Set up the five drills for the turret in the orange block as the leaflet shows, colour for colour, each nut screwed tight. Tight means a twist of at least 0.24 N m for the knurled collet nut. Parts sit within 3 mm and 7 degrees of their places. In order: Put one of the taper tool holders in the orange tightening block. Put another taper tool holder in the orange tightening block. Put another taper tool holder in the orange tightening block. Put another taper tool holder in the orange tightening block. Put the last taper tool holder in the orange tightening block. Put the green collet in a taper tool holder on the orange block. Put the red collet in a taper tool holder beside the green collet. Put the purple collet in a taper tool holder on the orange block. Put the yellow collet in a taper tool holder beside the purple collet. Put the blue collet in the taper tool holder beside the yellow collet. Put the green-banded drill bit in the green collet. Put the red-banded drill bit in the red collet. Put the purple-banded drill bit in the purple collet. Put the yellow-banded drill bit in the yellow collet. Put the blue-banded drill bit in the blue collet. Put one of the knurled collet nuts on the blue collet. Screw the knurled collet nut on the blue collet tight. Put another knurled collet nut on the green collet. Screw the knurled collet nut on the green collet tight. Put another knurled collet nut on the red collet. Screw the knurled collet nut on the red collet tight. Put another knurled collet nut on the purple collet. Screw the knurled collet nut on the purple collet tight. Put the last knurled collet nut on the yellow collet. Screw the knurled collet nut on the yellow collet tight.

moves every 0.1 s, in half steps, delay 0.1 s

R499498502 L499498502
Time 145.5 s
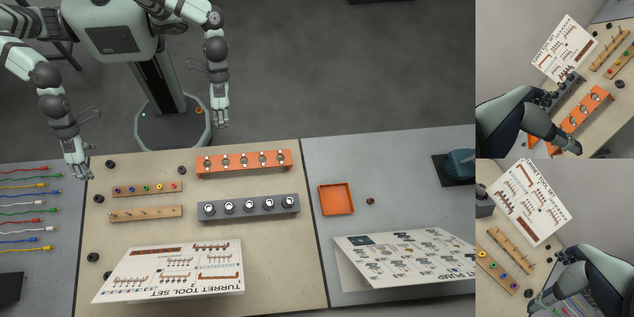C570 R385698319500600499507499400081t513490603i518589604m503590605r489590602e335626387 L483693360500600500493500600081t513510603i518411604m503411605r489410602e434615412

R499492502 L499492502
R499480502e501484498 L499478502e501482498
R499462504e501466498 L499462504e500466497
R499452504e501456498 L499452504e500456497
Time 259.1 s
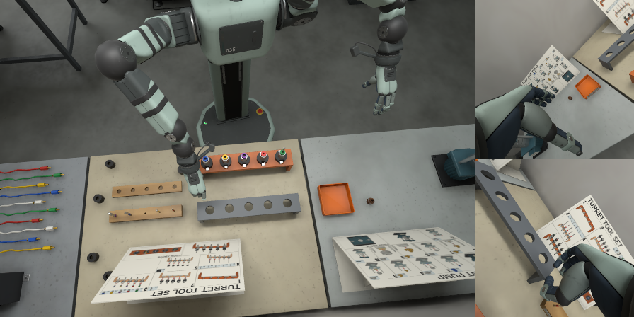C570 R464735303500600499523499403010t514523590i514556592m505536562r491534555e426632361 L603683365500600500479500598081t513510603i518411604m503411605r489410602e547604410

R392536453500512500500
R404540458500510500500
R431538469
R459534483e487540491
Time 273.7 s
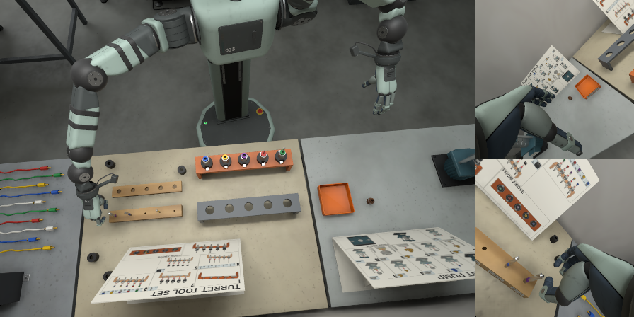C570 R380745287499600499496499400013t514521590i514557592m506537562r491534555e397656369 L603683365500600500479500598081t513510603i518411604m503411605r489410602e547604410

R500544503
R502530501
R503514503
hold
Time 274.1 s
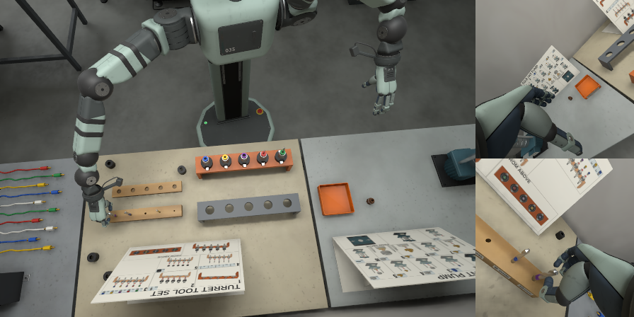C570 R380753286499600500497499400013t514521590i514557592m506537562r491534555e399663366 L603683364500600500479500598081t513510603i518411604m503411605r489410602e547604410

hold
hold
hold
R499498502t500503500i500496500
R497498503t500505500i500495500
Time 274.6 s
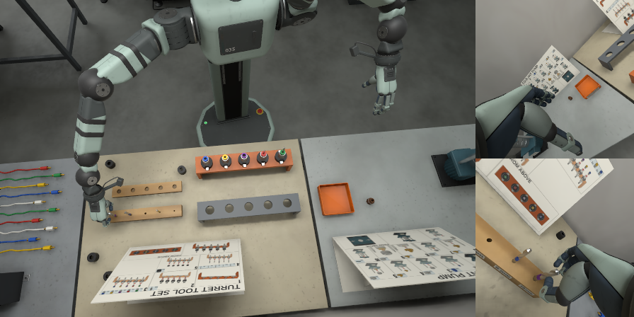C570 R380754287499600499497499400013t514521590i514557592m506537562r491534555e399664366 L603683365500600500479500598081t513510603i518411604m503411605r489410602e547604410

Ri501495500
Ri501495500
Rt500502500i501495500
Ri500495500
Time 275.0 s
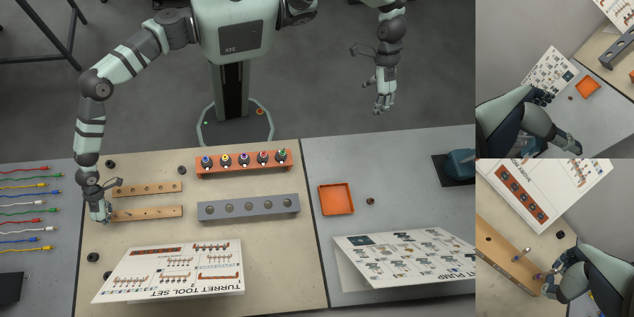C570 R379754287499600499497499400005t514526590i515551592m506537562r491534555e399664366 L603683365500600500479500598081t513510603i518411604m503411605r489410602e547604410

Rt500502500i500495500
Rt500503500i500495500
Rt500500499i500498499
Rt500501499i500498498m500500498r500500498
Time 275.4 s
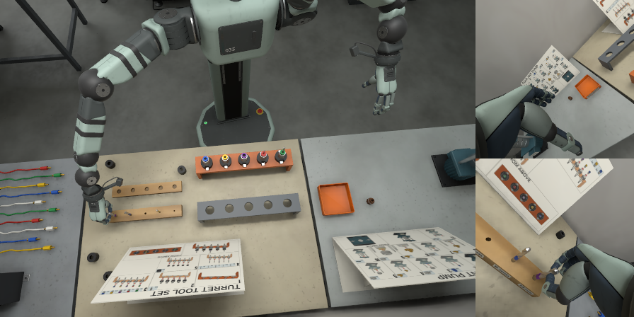C570 R379754287499600499497499400002t514527591i515547593m506537562r491534555e399664366 L603683364500600500479500598081t513510603i518411604m503411605r489410602e547604410

Rm500500497
Rt501504499i501496499r500500497
R502492501m500500497
R502472504r500500498
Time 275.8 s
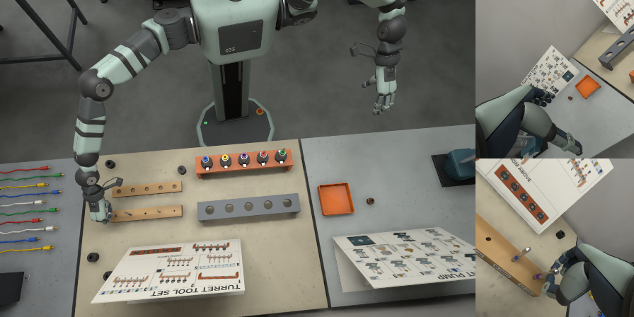C570 R379754287499600499497499400002t515527591i516546592m506537559r491534553e399664366 L603683364500600500479500598081t513510603i518411604m503411605r489410602e547604410

R503448503i500497498m500500498r500501498
R509424505500498500500
R519410509502496501500
R544402520502492501500
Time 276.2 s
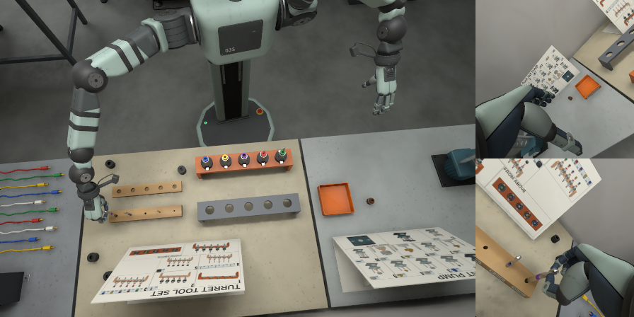C570 R380743287499600499497499400002t515527591i516546592m506537557r491535551e398657368 L603683364500600500479500598081t513510603i518411604m503411605r489410602e547604410

R573400529500490500500e494416543
R595418541500488500500
R611438547500488500500
R619456549502488501500
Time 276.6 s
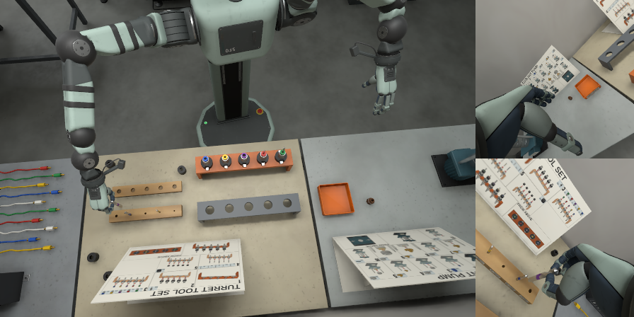C570 R396725293499600499504499400001t515527591i516546592m506537557r491535550e396640377 L603683365500600500479500598081t513510603i518411604m503411605r489410602e547604410

R625470551503486500500
R628478551501484498500
R624480550500486500500e524466503
R625480551500486500500
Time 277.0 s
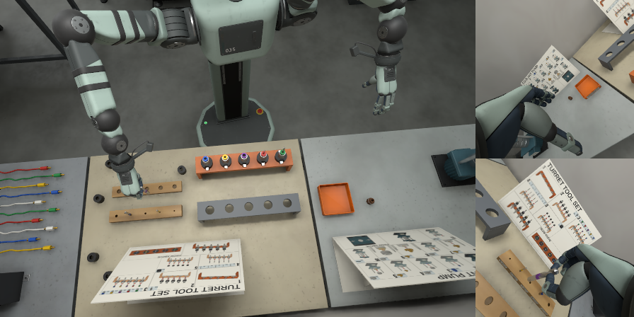C570 R422719303499600499514500401001t515527591i516546592m506537557r491535550e400629381 L603683364500600500479500598081t513510603i518411604m503411605r489410602e547604410

R627480553501484498500
R625480551501484498500
R625480551500484500500
R625482551500486500500
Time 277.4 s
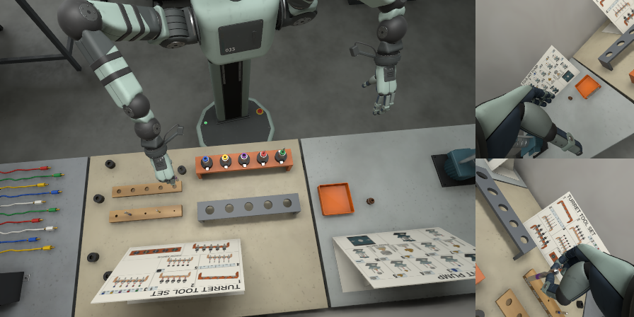C570 R448715313500600500525500403001t515527591i516546592m506537557r491535550e408621381 L603683365500600500479500598081t513510603i518411604m503411605r489410602e547604410

R625482551500486500500
R625482551500486500500
R625482551501486498500e588476487
R625486551501488498500e591480490
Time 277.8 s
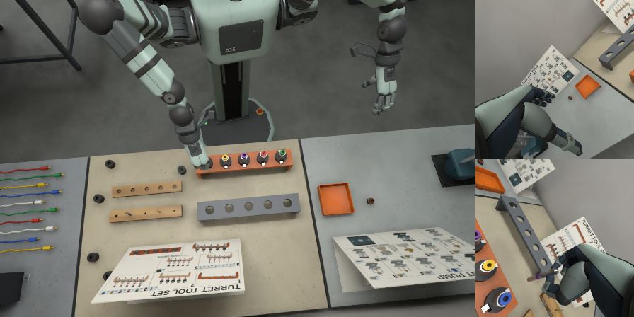C570 R474712323499600499535499406001t515527591i516546592m506537557r491535550e425613378 L603683364500600500479500598081t513510603i518411604m503411605r489410602e547604410

R622490552500490500500
R612498548500492500500
R596510542501492498500
R563524526
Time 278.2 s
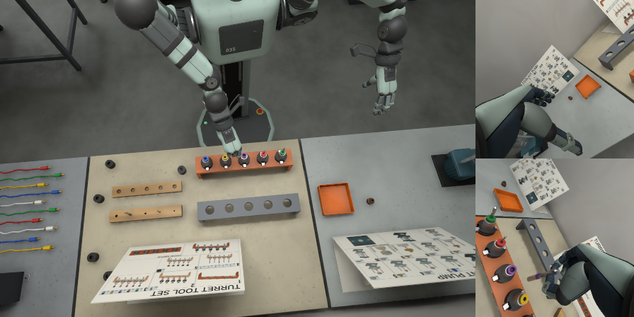C570 R499711333500600500541500409001t515527591i516546592m506537557r491535550e445609377 L604683365500600500479500598081t513510603i518411604m503411605r489410602e547604410

R532532515
R509522505498500499500
hold
hold
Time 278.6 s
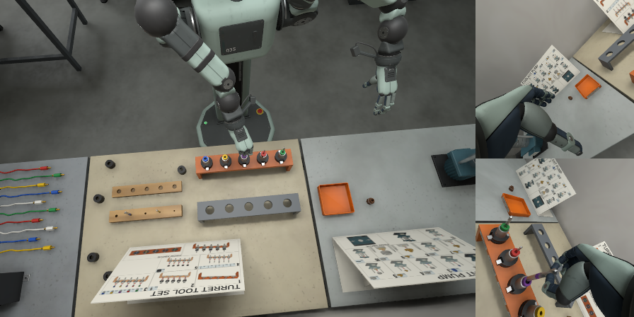C570 R506716336500600500543500410002t515527591i516546592m506537557r491535550e455612375 L604683364500600500479500598081t513510603i518411604m503411605r489410602e547604410

hold
hold
hold
R497500500
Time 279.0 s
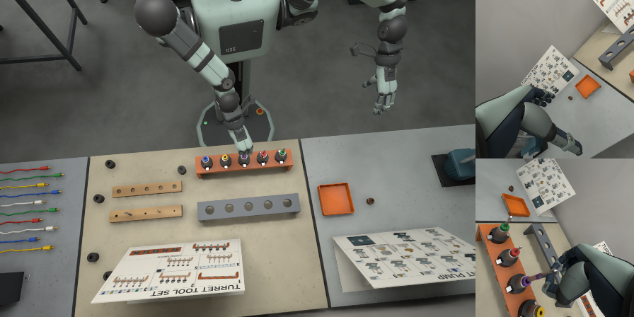C570 R505716336500600500543499410001t515527591i516546592m506537557r491535550e455612375 L603683365500600499479500598081t513510603i518411604m503411605r489410602e547604410

R494500500
hold
hold
hold
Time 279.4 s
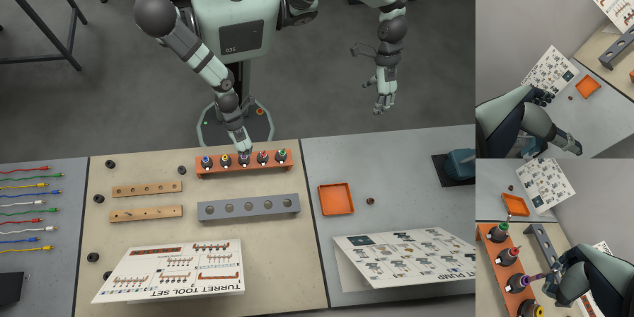C570 R505716336500600500543499410001t515527591i516546592m506537557r491535550e455612375 L603683365500600500479500598081t513510603i518411604m503411605r489410602e547604410

R500502503
R499504504501500498500
R499508504
R497510503
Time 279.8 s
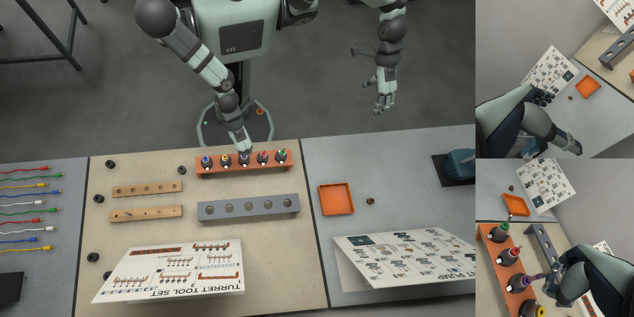C570 R505717336501600500543500410001t515527591i516546592m506537557r491535550e455612374 L604683365500600500479500598081t513510603i518411604m503411605r489410602e547604410

R499510502
R499510502
R499514502
R499520502
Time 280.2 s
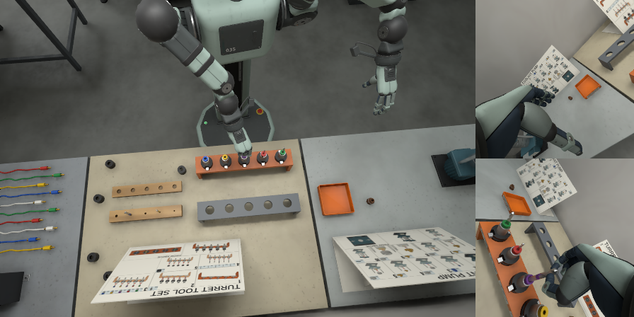C570 R505719336501600500543500410002t515527591i516546592m506537557r491535550e456614373 L603683365500600500479500598081t513510603i518411604m503411605r489410602e547604410

R499522502
R499520502
R497516503
R499512502
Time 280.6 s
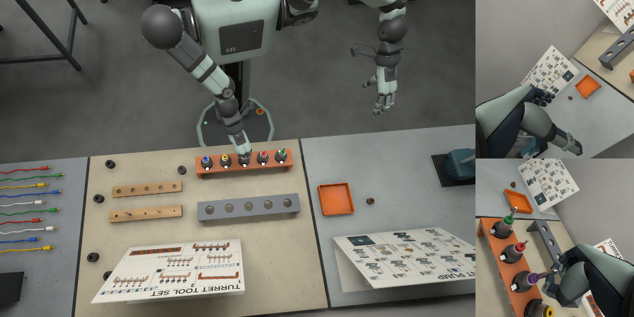C570 R505724336501600500543500410002t515527591i516546592m506537557r491535550e458616370 L604683365500600500479500598081t513510603i518411604m503411605r489410602e547604410

R499508502
hold
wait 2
R499500504t500502499i500499499
Rt500501500i500499500
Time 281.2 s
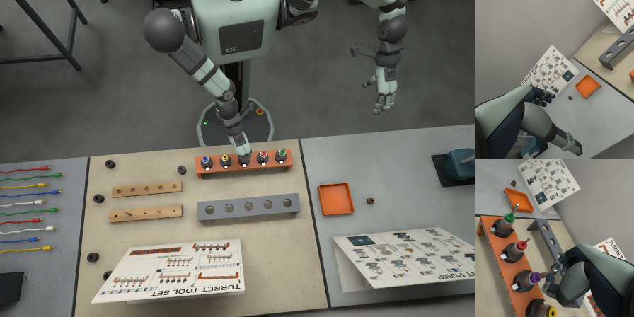C570 R505725336501600500543500410001t515527591i516546592m506537557r491535550e459618369 L603683365500600500479500598081t513510603i518411604m503411605r489410602e547604410

Rt500499500i500501500
R499498502
Rt500498500i500501500
Ri500501500
Rt500495500i499505500
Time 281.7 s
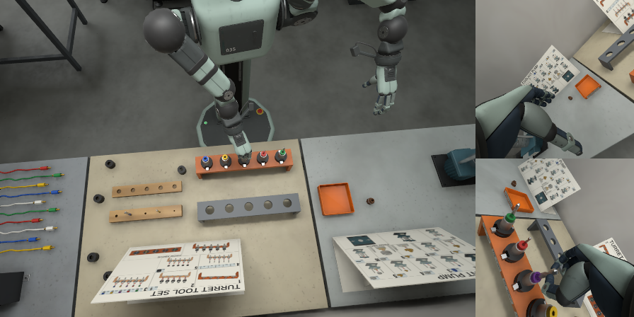C570 R505726336501600500543500410004t515526591i515547592m506537557r491535550e459618369 L603683365500600500479500598081t513510603i518411604m503411605r489410602e547604410

Ri499508499m500500503r500499502
Rm500500504r500499504
Rt500500499m500500504
R499486502t500502500r500500503
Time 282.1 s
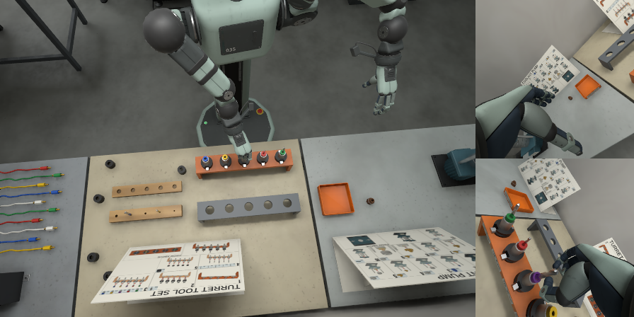C570 R505726336501600500543500410012t514521591i515554592m506537559r492534552e459618369 L603683365500600500479500598081t513510603i518411604m503411605r489410602e547604410

R499466502m500500502
R490454496t500501500
R472458489500502500500
R447476475500506500500
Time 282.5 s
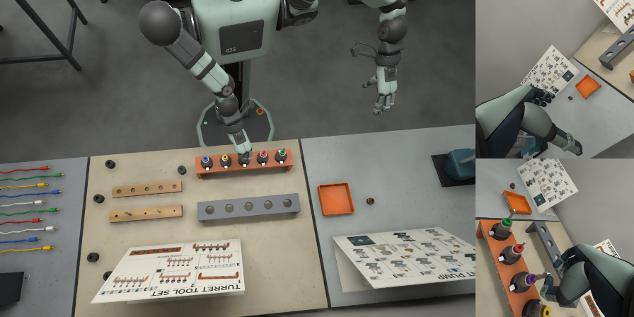C570 R505720336501600500543500410011t514523591i514556592m506537562r491534555e456614372 L604683365500600500479500598081t513510603i518411604m503411605r489410602e547604410

R422496458500508500500
R403514447500510500500
R394524442500512500500
R390530441500514500500e415538481
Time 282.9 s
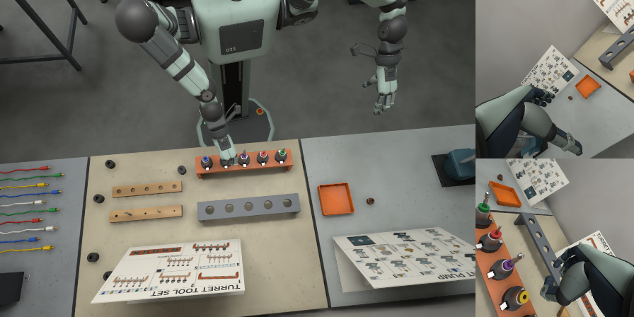C570 R490718328501600500538500407011t514523591i514556592m506537562r491534555e443614372 L604683365500600499479500598081t513510603i518411604m503411605r489410602e547604410

R390532441499516502500e420542483
R387534441499516502500e430542486
R390534441497516500500
R391536442498516499500
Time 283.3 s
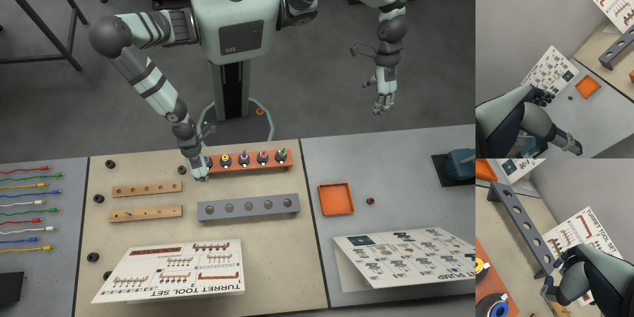C570 R467725315500600500528500404011t514523591i514556592m506537562r491534555e426622368 L603683365500600500479500598081t513510603i518411604m503411605r489410602e547604410

R391536442500516500500
R391536442499516502500
R393538440499514502500
R400540444499512502500
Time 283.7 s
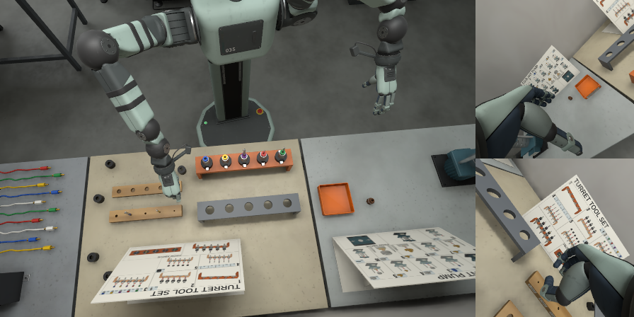C570 R444733302500600500516500401011t514523591i514556592m506537562r491534555e416631367 L603683365500600500479500598081t513510603i518411604m503411605r489410602e547604410

R409542452499510502500
R428542464500508500500
R453540478
R478528489
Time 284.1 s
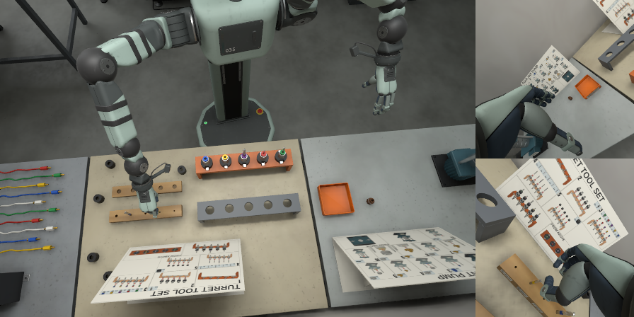C570 R424743291499600500509500400011t514523591i514556592m506537562r491534555e411642363 L603683364500600500479500598081t513510603i518411604m503411605r489410602e547604410

hold
R502500501
hold
hold
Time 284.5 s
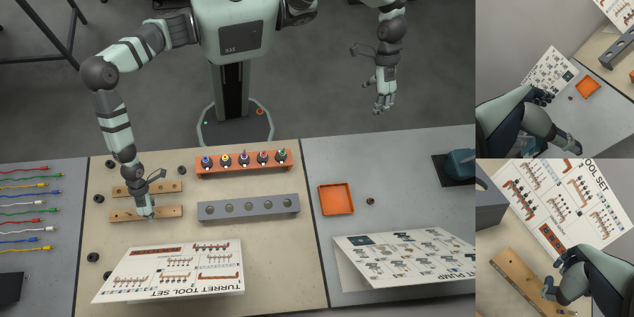C570 R421746290499600500509500400011t514523591i514556592m506537562r491534555e411645362 L603683364500600500479500598081t513510603i518411604m503411605r489410602e547604410

hold
hold
R503498503
hold
R503496503
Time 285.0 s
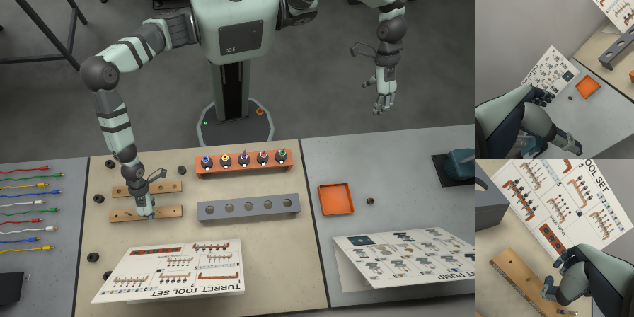C570 R422747290499600500509500400011t514523591i514556592m506537562r491534555e411645362 L603683364500600500479500598081t513510603i518411604m503411605r489410602e547604410

hold
hold
R500520503499500502500
R500542503
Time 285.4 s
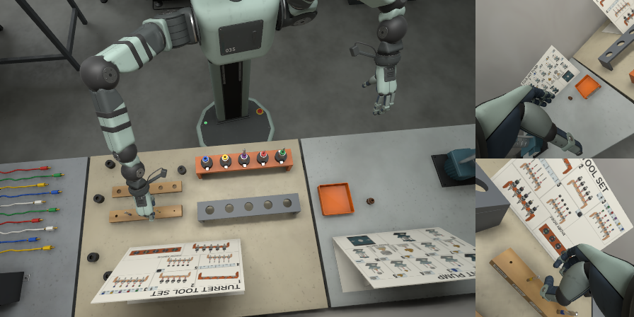C570 R422746290499600500509500400011t514523591i514556592m506537562r491534555e411645362 L603683365500600500479500598081t513510603i518411604m503411605r489410602e547604410

R500554503
R500550500498500499500
R500538503
R500522503
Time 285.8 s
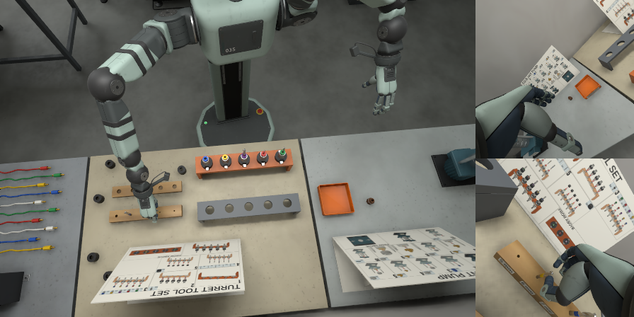C570 R421757290499600499509499400011t514523591i514556592m506537562r491534555e413653358 L603683364500600500479500598081t513510603i518411604m503411605r489410602e547604410

R503508503
hold
hold
hold
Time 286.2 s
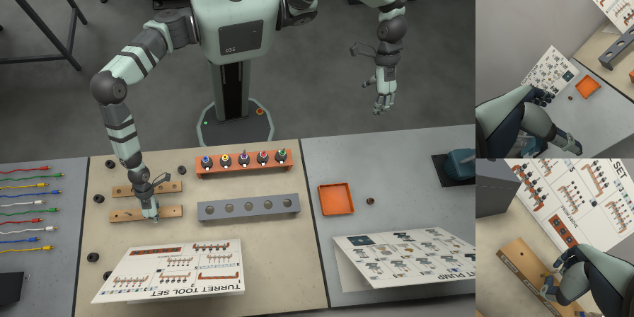C570 R422760290499600499509499400011t514523591i514556592m506537562r491534555e413655358 L603683365500600500479500598081t513510603i518411604m503411605r489410602e547604410

Rt500503500i500497500
R499496502t500505500i500495500
Rt500504500i501495500
Rt500503500i501495500
Ri501495500
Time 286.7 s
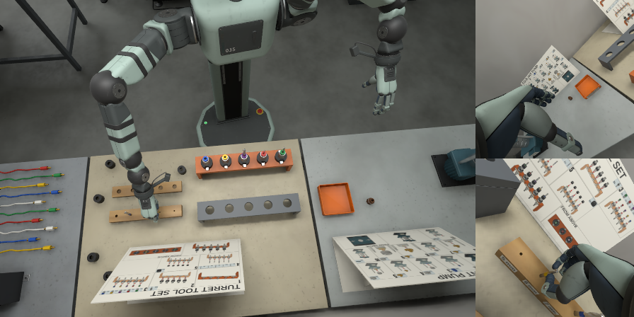C570 R421759290499600499509499400004t514527591i515551592m506537562r491534555e413655358 L603683365500600500479500598081t513510603i518411604m503411605r489410602e547604410

Ri500495500
Rt500502500i500495500
Rt500503500i500495500
Rt500504500i500498500
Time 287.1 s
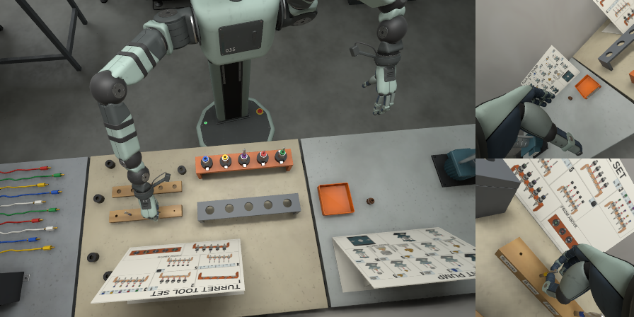C570 R421759290499600499509499400000t514529591i516545592m506537562r491534555e413655358 L603683364500600500479500598081t513510603i518411604m503411605r489410602e547604410

Rt500502498i500498498m500500499
Ri501498498m500500497r500500498
Rt501503498i501496498
R502494501m500500497r500500497
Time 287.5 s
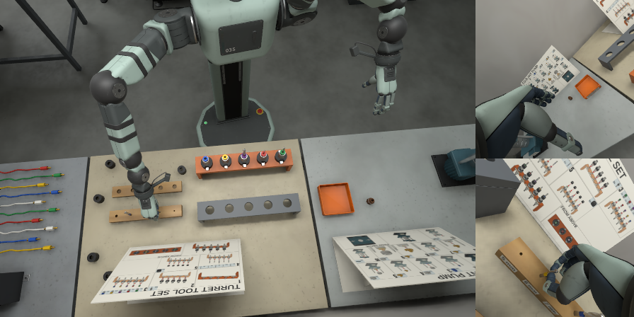C570 R421759290499600499509499400000t514529590i516545592m506537561r491534554e413655358 L603683364500600500479500598081t513510603i518411604m503411605r489410602e547604410

R502476501m500500497e495488506
R505454504e490468515
R518438516500498500500r500501498
R537432530500496500500
